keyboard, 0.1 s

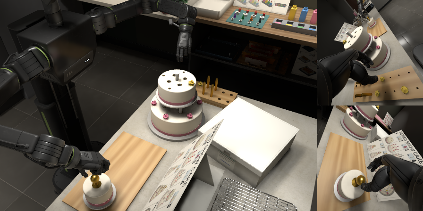R -224 753 523, 0 100 0, 92 0 40, 44, tips 13 11 104, 20 67 105, 5 68 105, -8 34 56, -18 32 50. L 89 714 1135, 1 100 0, 20 0 98, 32, tips 12 -17 104, 20 -61 105, 5 -62 106, -8 -34 55, -18 -33 50. Base. Camera 1811, -2 67 74, 100 2 0

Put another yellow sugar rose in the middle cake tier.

L> a1 f20 w12
